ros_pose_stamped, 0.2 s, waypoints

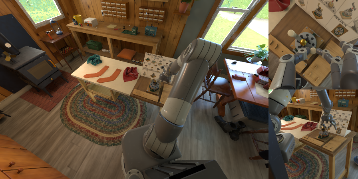R 609 -321 147, 39 0 -92, 0 -100 0, 16, tips 0 -21 175, 30 95 176, 0 18 177, -30 95 176. Base. Camera 13 136 895, 59 -16 -79, -26 -97 0
pose: {position: {x: 0.6087, y: -0.3214, z: 0.1469}, orientation: {x: -0.980, y: 0.000, z: -0.199, w: 0.001}}
gripper: {position: 0.0156}
thumb: {thumb_x: 0.0000, thumb_y: -0.0207, thumb_z: 0.1751}
index: {index_x: 0.0303, index_y: 0.0948, index_z: 0.1761}
middle: {middle_x: 0.0000, middle_y: 0.0183, middle_z: 0.1771}
ring: {ring_x: -0.0303, ring_y: 0.0946, ring_z: 0.1763}
base: {forward: 0.0000, left: 0.0000, turn_left: 0.000}

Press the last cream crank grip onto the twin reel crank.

pose: {position: {x: 0.6087, y: -0.3215, z: 0.1499}, orientation: {x: -0.980, y: 0.001, z: -0.200, w: 0.001}}
gripper: {position: 0.0030}
thumb: {thumb_x: 0.0000, thumb_y: -0.0212, thumb_z: 0.1746}
index: {index_x: 0.0303, index_y: 0.0947, index_z: 0.1761}
middle: {middle_x: 0.0000, middle_y: 0.0183, middle_z: 0.1772}
ring: {ring_x: -0.0303, ring_y: 0.0947, ring_z: 0.1762}
